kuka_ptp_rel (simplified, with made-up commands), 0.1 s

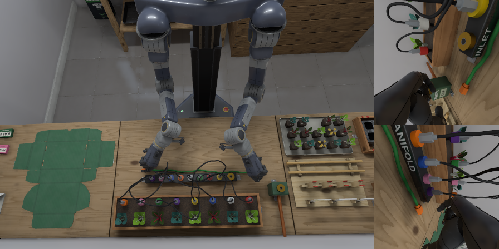R joints 6 9 -15 96 -43 -74 -5, 490 -318 77, -7 -73 -68, 100 -5 -6, 54, tips 15 -1 124, 15 94 126, 6 44 74, -10 40 66, -21 39 59. L joints 2 23 -28 85 -39 -83 1, 546 226 89, -1 73 -68, -100 6 8, 19, tips 17 -23 107, 17 -71 108, 6 -43 74, -10 -40 66, -22 -39 59. Torso joints 658. Base. Camera 734 -60 1143, -37 -4 -93, 2 100 -5

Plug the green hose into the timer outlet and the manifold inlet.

R: PTP_REL {A1 0.14, A2 -1.30, A3 0.01, A4 -1.74, A5 -1.05, A6 3.35, A7 2.19}
R: GRIP(54.9)
L: PTP_REL {A1 -0.01, A2 0.03, A3 0.00, A4 -0.06, A5 0.01, A6 0.02, A7 0.02}
L: GRIP(19.3)
